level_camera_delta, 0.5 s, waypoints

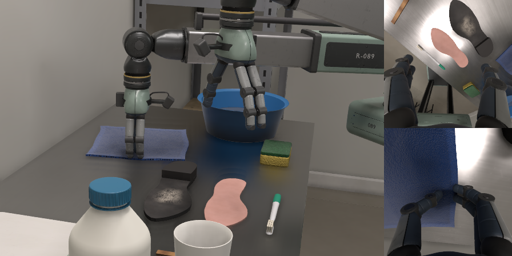R -108 443 1242, 0 100 0, 0 0 -100, 19, tips 0 -19 145, 12 17 146, -12 17 146. L 82 272 996, 0 100 0, -52 0 85, 126, tips 0 75 145, 12 -74 147, -12 -74 147. Camera 462, 1 30 95, 100 -4 0

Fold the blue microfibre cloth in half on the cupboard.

R500502482500500500501t500500500i500502501m500501501 L500500500
